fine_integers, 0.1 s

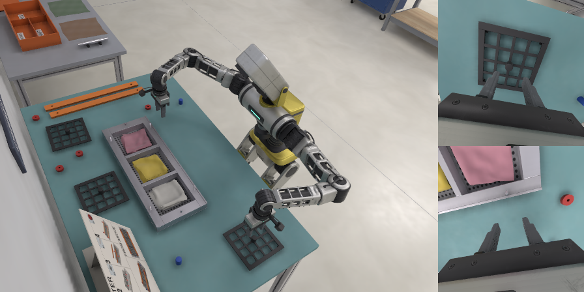R 437 -335 122, 0 0 -100, 1 -100 0, 48. L 400 426 98, 0 0 -100, 100 1 0, 49. Base. Camera 968 847 1267, -42 -54 -73, -84 53 9
43711,-33477,12229,-31397,-193,-4,4836,40044,42618,9776,-22091,-22316,-16,4894,0,0,0

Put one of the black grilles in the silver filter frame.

43719,-33496,12195,-31402,-193,-2,4836,39970,42895,9692,-22055,-22301,-58,4894,-4,-1,0
